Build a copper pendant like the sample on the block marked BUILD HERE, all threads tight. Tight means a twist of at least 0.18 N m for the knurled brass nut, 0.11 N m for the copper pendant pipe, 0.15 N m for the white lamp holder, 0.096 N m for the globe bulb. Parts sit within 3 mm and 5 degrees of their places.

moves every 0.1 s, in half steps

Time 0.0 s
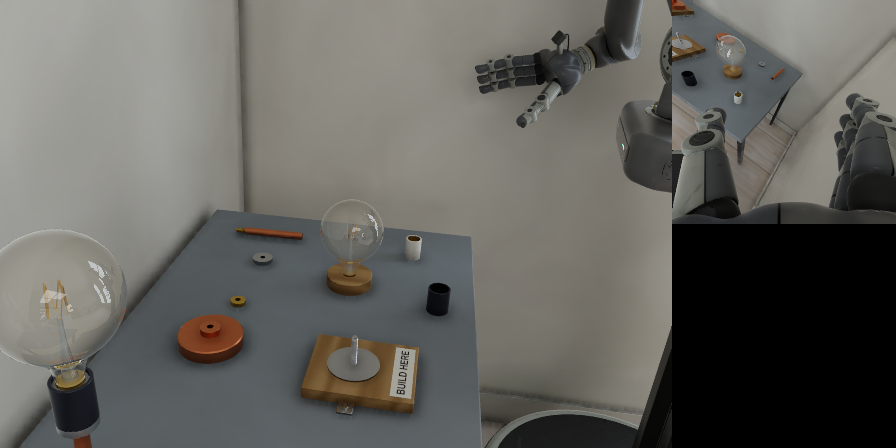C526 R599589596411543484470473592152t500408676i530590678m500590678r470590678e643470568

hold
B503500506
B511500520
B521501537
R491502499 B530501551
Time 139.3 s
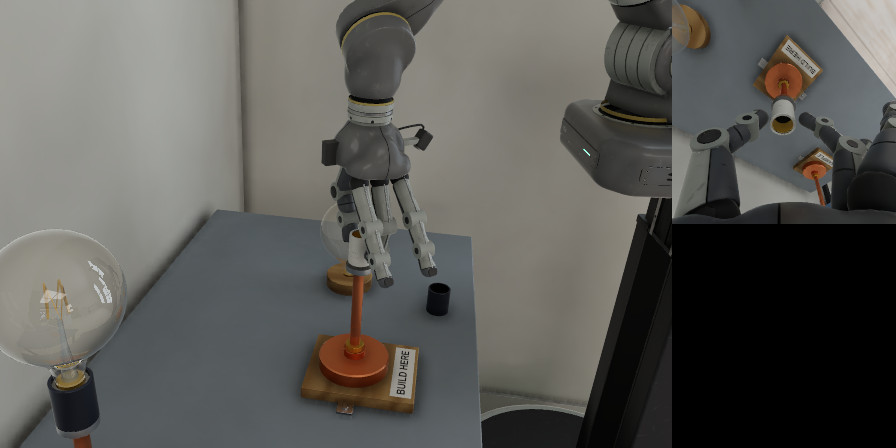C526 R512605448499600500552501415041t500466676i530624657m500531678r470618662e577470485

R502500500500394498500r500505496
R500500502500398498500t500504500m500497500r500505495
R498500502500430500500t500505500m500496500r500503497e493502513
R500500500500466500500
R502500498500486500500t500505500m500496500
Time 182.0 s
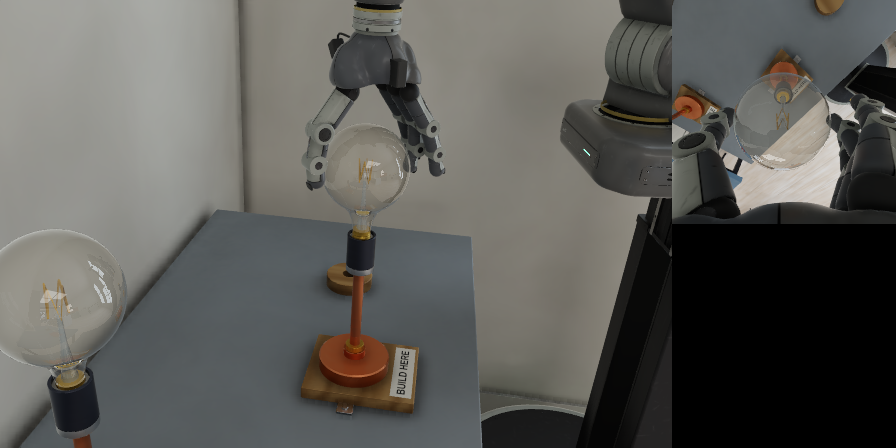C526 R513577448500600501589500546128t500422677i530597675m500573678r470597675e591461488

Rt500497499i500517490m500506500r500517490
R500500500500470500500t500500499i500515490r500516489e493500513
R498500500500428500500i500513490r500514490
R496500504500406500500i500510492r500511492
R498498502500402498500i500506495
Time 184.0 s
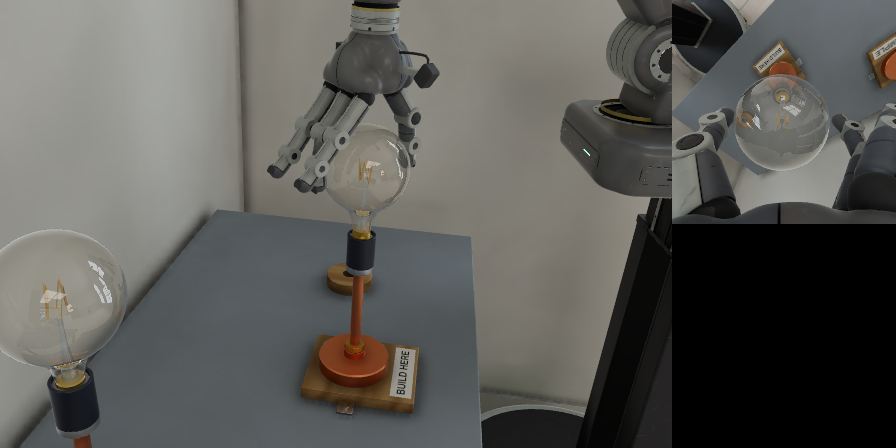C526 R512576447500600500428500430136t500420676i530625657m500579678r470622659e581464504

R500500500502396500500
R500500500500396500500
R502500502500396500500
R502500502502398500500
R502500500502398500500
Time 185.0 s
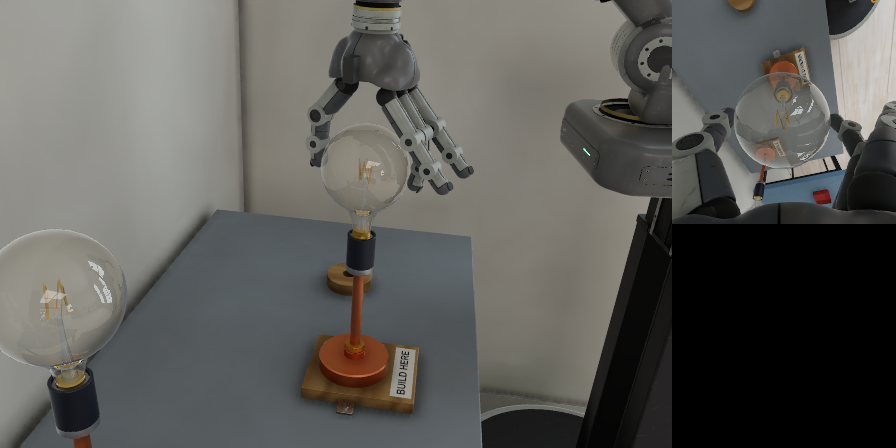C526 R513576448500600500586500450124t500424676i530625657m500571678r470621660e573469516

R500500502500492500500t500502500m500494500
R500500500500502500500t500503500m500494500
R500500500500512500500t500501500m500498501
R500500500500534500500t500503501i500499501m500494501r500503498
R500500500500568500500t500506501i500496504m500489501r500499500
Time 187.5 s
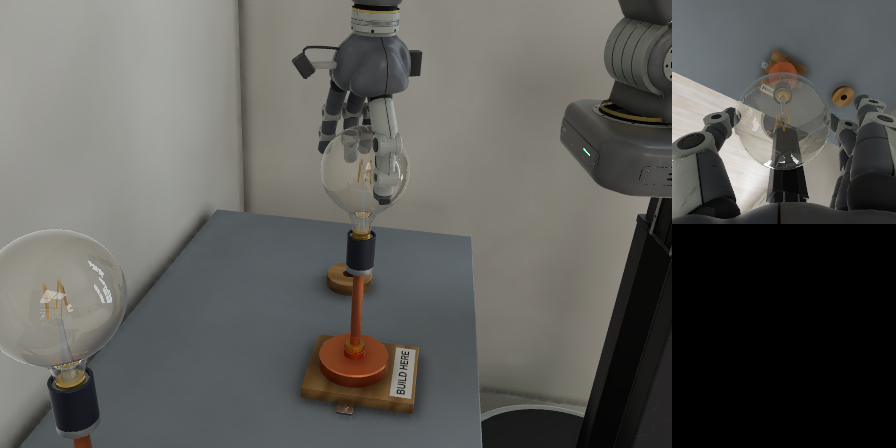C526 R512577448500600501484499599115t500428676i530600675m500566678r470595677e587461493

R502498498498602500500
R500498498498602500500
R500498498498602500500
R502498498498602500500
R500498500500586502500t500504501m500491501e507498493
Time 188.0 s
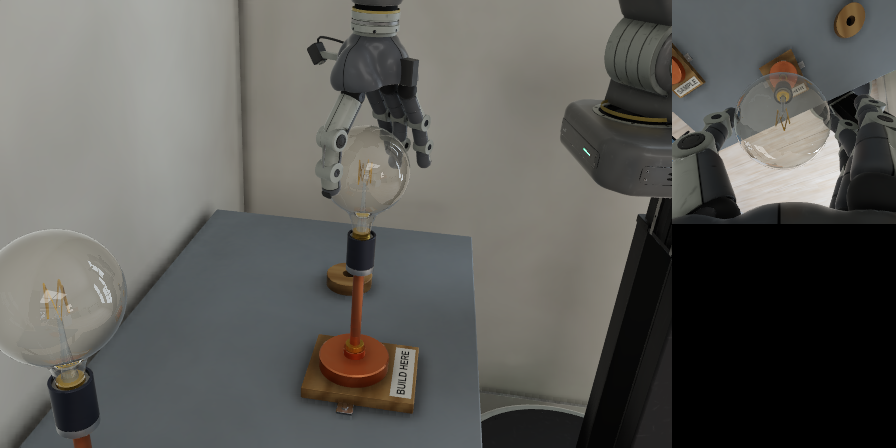C526 R513577448501600500574499568115t500428676i530600675m500566678r470595677e589461489

R500498500500554502500t500501500m500499500
R500498500498526502500t500499500m500501500
Rt500498500m500503500
R500498500500500500500t500496500m500503500
Rt500493501i500506497m500508500r500507497
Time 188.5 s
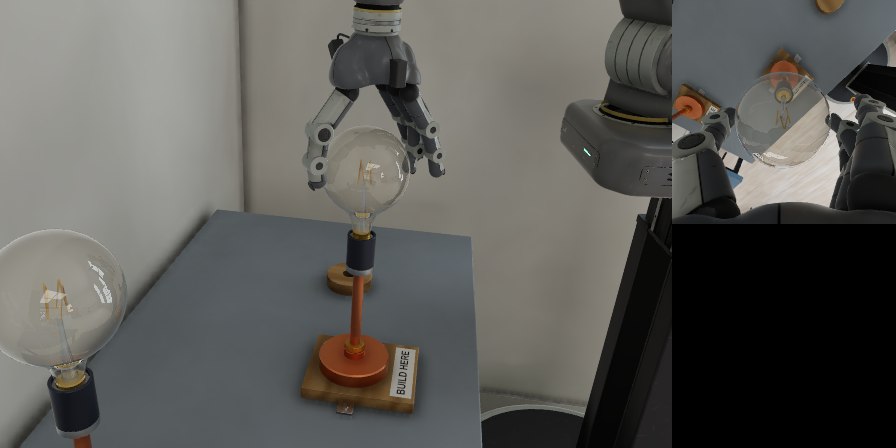C526 R513577448500600500589500546121t500425676i530600675m500570678r470595677e590461488

Rt500492500i500514491m500509500r500517491
Rt500495500i500514491r500518489
R500500502500480500500t500499499i500512491r500515490
R500500502500440500500i500512491r500513490
R500502502500412500500i500510492r500511491
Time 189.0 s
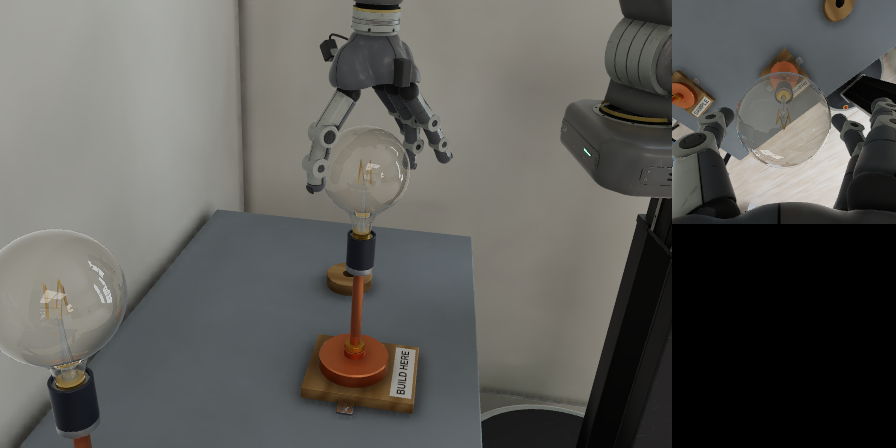C526 R513577448500600500577500564136t500419676i530618663m500578678r470617664e590461489

R500500502500402500500r500508494
R498500500500400500500
R498500500500402500500i500501499
R498500500500402500500i500501499
R498500500500398500500
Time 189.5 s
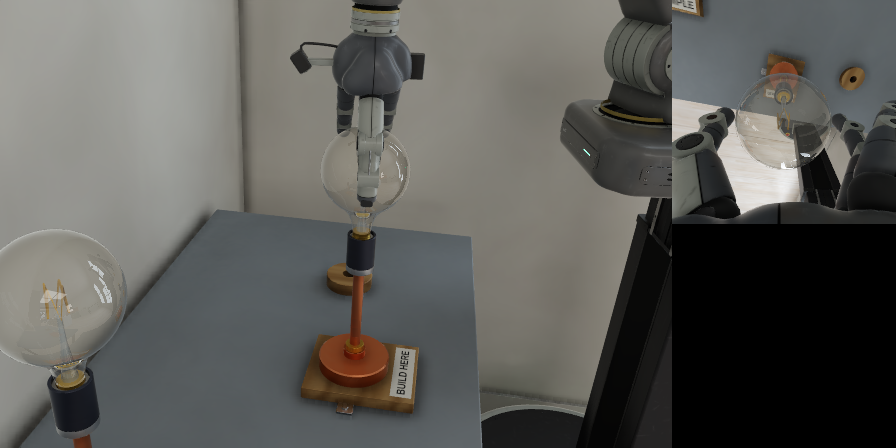C526 R512577448500600500493500600136t500419676i530623658m500578678r470624657e587461493

R500498500500396500500i500502498
R500498500500396500500
R500500500500398500500e486506521
R500500498500398498500
R498500500502396498500
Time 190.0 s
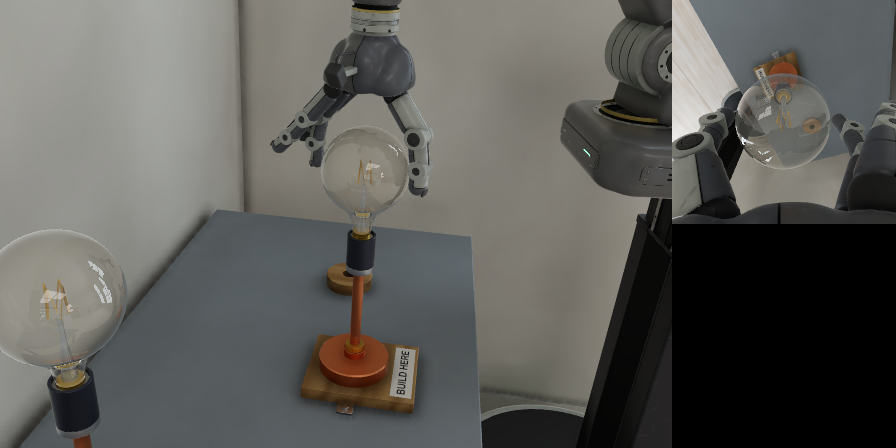C526 R512577448500600500412500547136t500419676i530623659m500578678r470624657e584462498

R498500500500396500500
R500500498500396500500
R502500500500398500500
R500500498500398500500
R500500498500396500500e484508524
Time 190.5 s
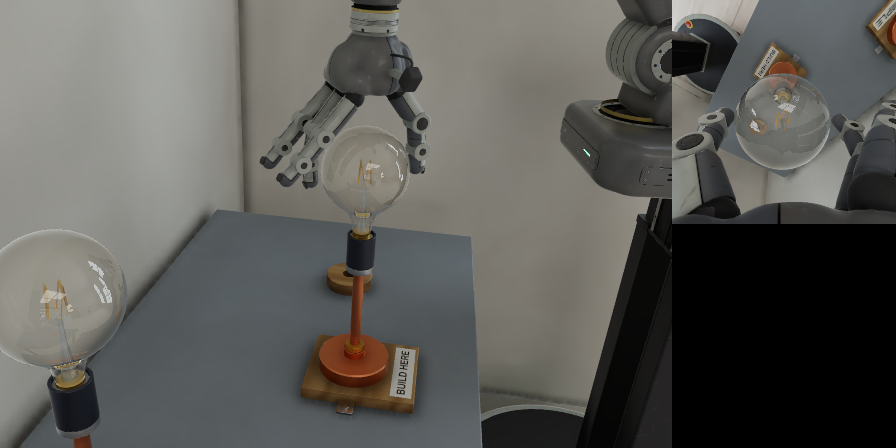C526 R512577448500600500413500451136t500419676i530623659m500578678r470624657e581463503

R502500500502396500500
R502500502502396500500
R502500500500398500500
R500500500500398498500
R500500500500396498500
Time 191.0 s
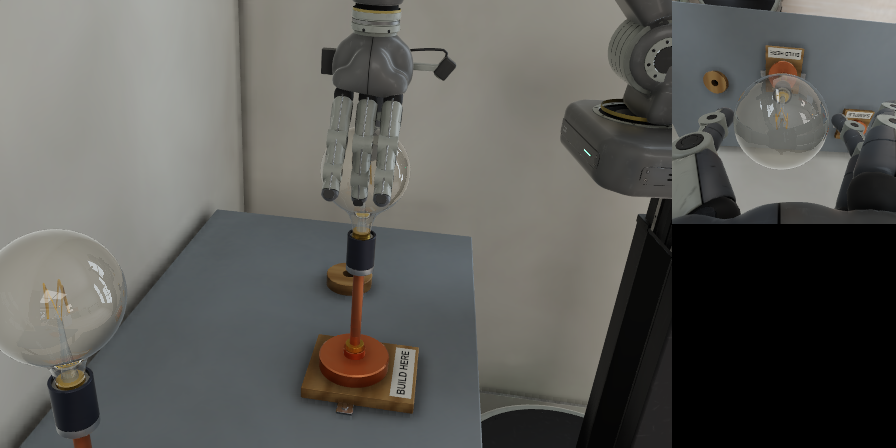C526 R512577447500600500495500400136t500419676i530623659m500578678r470624657e578466509

R502500500500396500500
R502500500500396500500t500505500i500502498m500495500e484512525
R502500502502396500500
R500500502502406500500m500495500
R500500500500436500500t500503500m500495500
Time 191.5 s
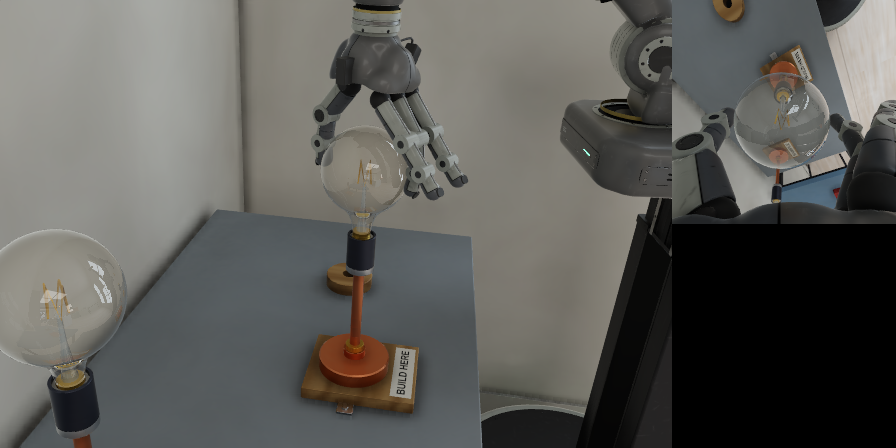C526 R513577448500600500580500440127t500424676i530622659m500574678r470624657e574468515

R500500500500468500500m500494500
R502500500500488500500t500502500m500494500
Rt500503500m500494500
R500500500500508500500t500499500m500494500
R500500500500524500500t500501501m500497501
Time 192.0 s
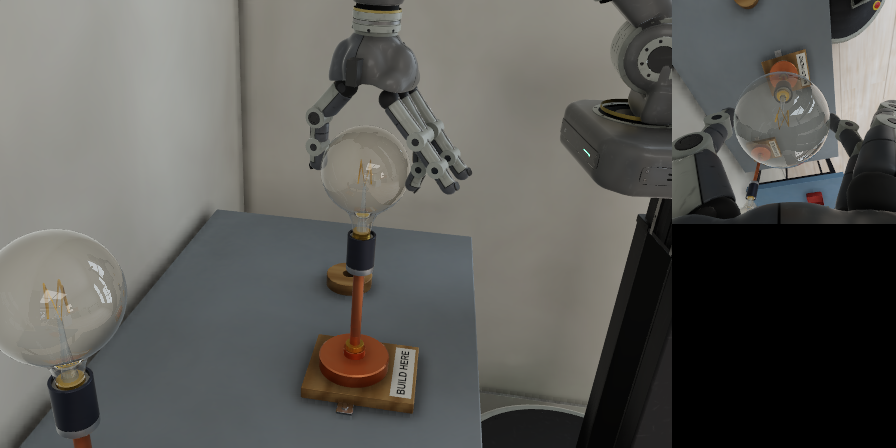C526 R513577448500600500587500451118t500425676i530622660m500567678r470624657e573469516

R500500500500560500500t500505501i500501499m500493501r500497502
R498500500500590500500t500509501i500496503m500488501r500493506
R498500500500602500500t500509501i500492506m500487501r500493506e511492483
R500500500500602500500t500510501i500492506m500486501r500492506
R500500500500602500500i500495503m500486501r500492506
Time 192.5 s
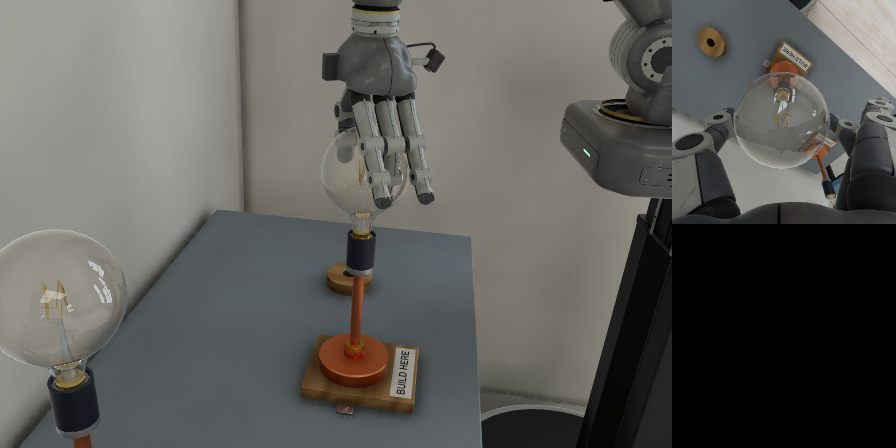C526 R512577448500600500526500403116t500427676i530610669m500566678r470617664e576467511

R500500500500602500500i500499501r500492506
R500500500500602502500i500501499r500492505
R500500500500602502500r500492505
R500500500498602500500i500502499m500485501r500493504
R500500500498602500500r500493504
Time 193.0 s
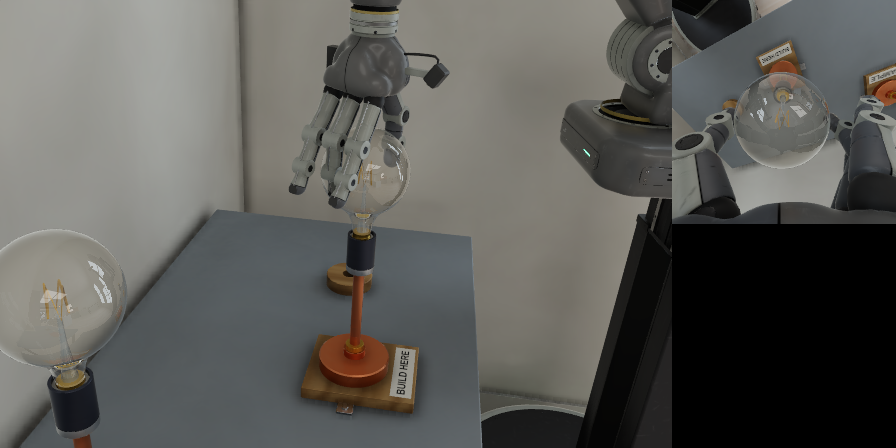C526 R512577448500600500433500426116t500427676i530604673m500566678r470605672e580464505

R500500500500602500500
R502500500500602500500
R502500500500602502500r500497501e509494487
R502500500500602502500
R502500500498602500500i500501499r500497501
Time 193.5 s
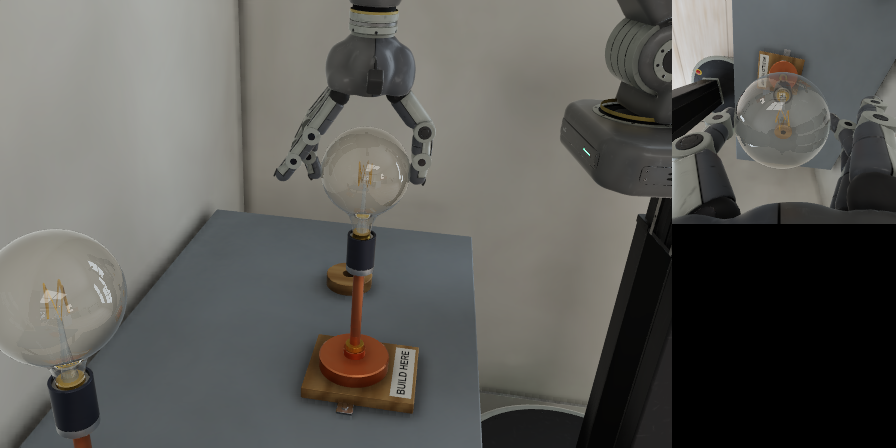C526 R512577448500600501401500515116t500427676i530607671m500566678r470598675e583463500

R502500500498602500500r500497501
R502498498500602500500
R502498498500602500500
R502500498498602500500
R502498498498602500500
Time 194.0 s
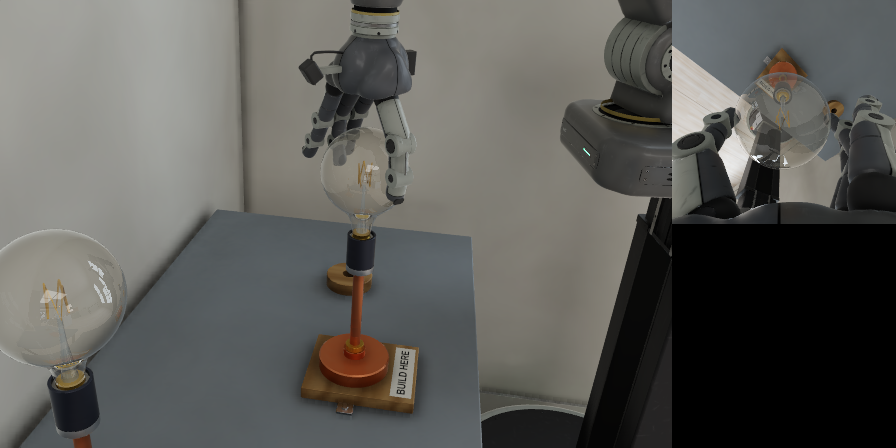C526 R512578449500600501459499591116t500428676i530603674m500566678r470595676e586462495

R502498498498602500500
R500498498498602500500
R500498498498600500500
R500498498498600500500
R500498498498602500500
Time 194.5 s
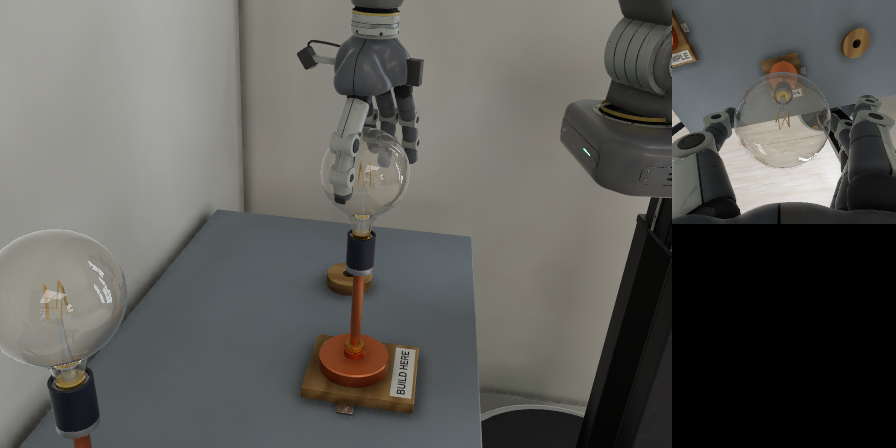C526 R513578448500600500553499585116t500428676i530603674m500566678r470595676e589461490

R500498498500596502500t500506501i500504498m500489501e507498491
R500498498500564502500t500502500i500501499m500497500
R500498500498532502500t500499500i500499500m500501500
R500498500498512502500t500498500i500499501m500502500
Rt500496500i500496502m500502500
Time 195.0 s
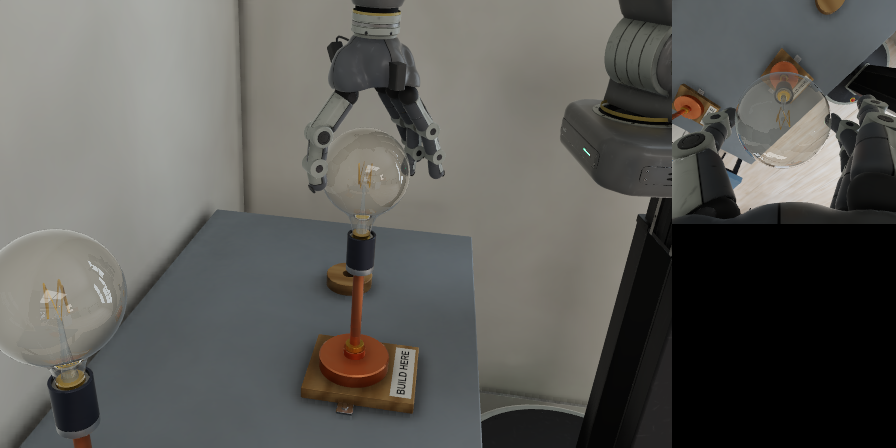C526 R513577448500600500589500546119t500426676i530603673m500569678r470595676e590461488

R500500502500500500500t500495501i500498501m500504500r500502499
Rt500493500i500512492m500510500r500515492
Rt500495500i500516490m500508500r500517491
R500500500500490500500t500498500i500514490r500516490
R500500500500452500500i500509493r500515489
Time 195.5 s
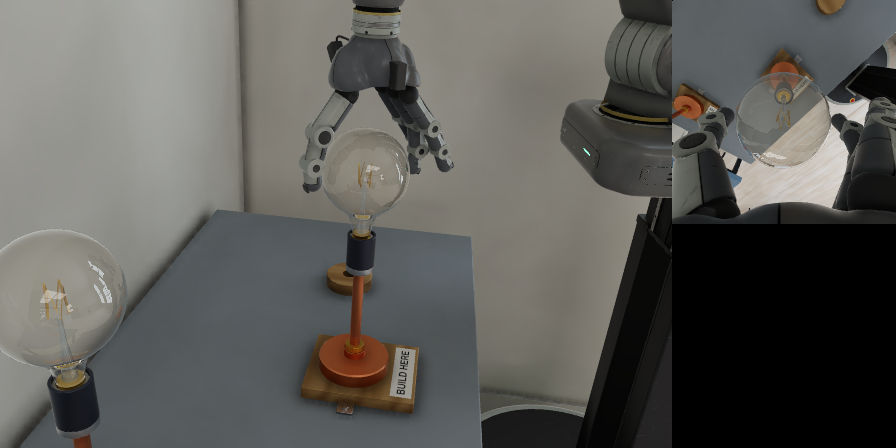C526 R513577448500600500588500548136t500419676i530615665m500578678r470611667e590461488

R500500502500416500500t500501500r500512490
R500500502500402500500i500507495r500509493
R500500500500402500500t500500499
R498500500500400500500i500505495
R498500500500398500500i500505495
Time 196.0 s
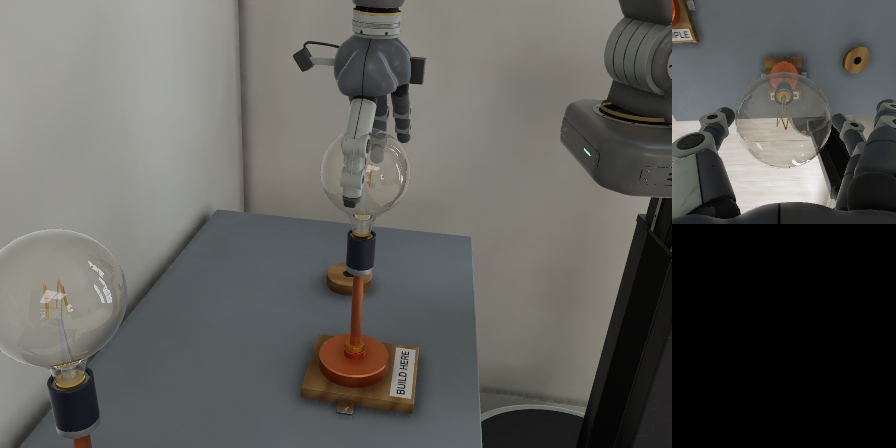C526 R512578448500600500517500599135t500420676i530621660m500578678r470624657e588461492

R498500500500396500500
R500500500500396498500
R498500500502396500500r500501500
R498500498500396500500
R500500498500396500500e486506523
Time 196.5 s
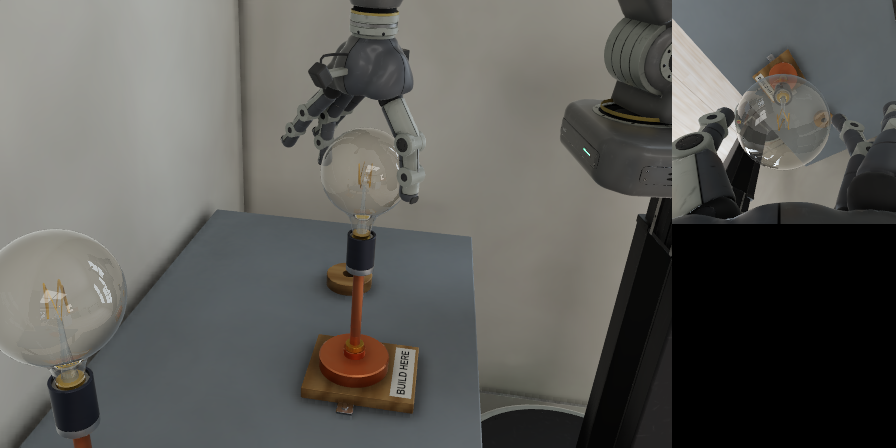C526 R512578448500600500426500567136t500419676i530624657m500578678r470625656e585462496

R500500500500398500500
R500500502500398498500
R502500500500396498500
R500500498500396500500
R500500498500396500500
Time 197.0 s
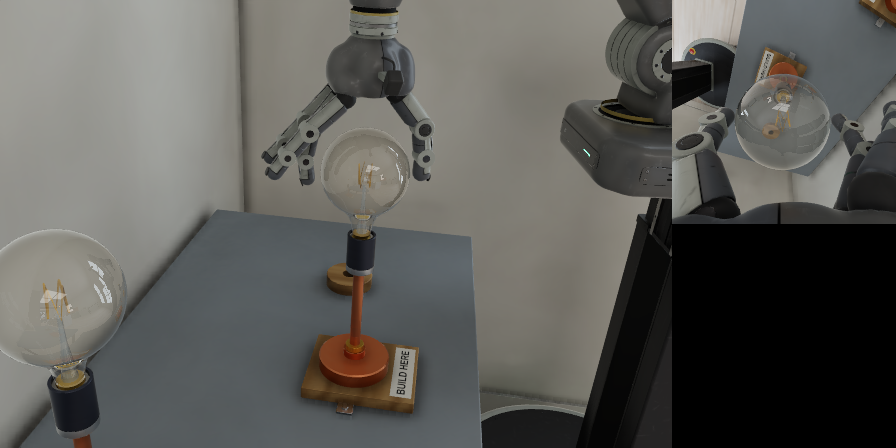C526 R512578448500600500404500473136t500419676i530624657m500578678r470624658e581463502

R500500500500398500500
R500500500500398500500
R502500500502396500500
R502500500502396500500e484508524
R502500500500398500500
